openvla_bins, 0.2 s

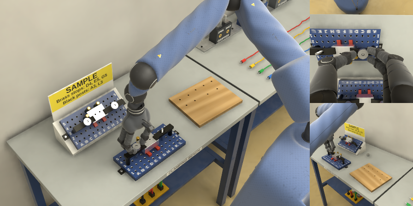R -67 155 1558, -1 73 69, -77 43 -47, 30, tips 0 -25 175, 15 25 178, -15 28 178. Base. Camera 2155, 1 -72 -70

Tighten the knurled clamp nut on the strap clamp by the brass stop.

128 117 119 129 122 129 48 128 128 128 128 127 127 128 128 128 128 128 128
